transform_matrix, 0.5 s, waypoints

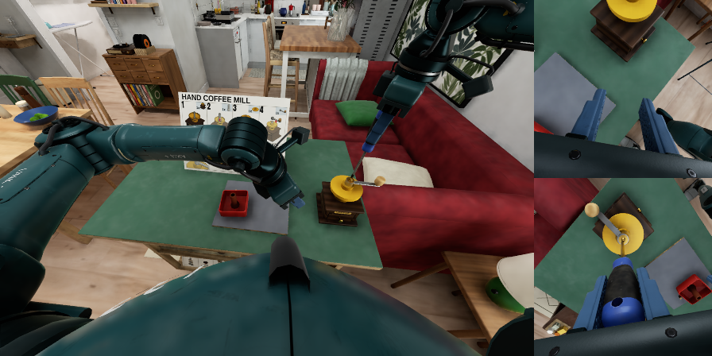R 466 -205 1168, 6 6 -100, -85 53 -2, 32. L 363 -36 1055, 23 -45 -86, -89 -46 0, 40. Base. Head 5 48. Camera 108 6 1396, 67 6 -74, 9 -100 0
right matrix: -0.526 -0.849 0.058 0.466 -0.847 0.529 0.058 -0.205 -0.080 -0.019 -0.997 1.168; gripper: 0.032
left matrix: 0.401 -0.886 0.233 0.363 -0.764 -0.464 -0.448 -0.036 0.505 0.001 -0.863 1.055; gripper: 0.040
base: 0.000 0.000 0.000
head: 0.086 0.839

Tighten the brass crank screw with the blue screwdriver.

right matrix: 0.543 -0.840 -0.011 0.465 -0.837 -0.542 0.069 -0.204 -0.064 -0.029 -0.998 1.168; gripper: 0.000
left matrix: 0.401 -0.886 0.233 0.363 -0.764 -0.464 -0.448 -0.036 0.505 0.002 -0.863 1.055
